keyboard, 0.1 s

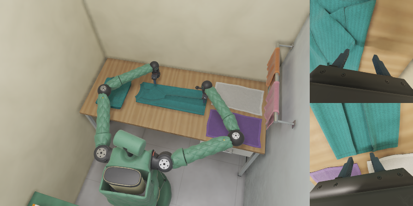R 284 1784 1148, 0 100 0, 28 0 96, 50. L -157 1785 1404, 0 100 0, 29 0 96, 70. Base. Camera 2698, -8 84 54, 100 10 0

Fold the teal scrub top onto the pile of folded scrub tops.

R> a7 r1 s1 B 4 -2 -0.3
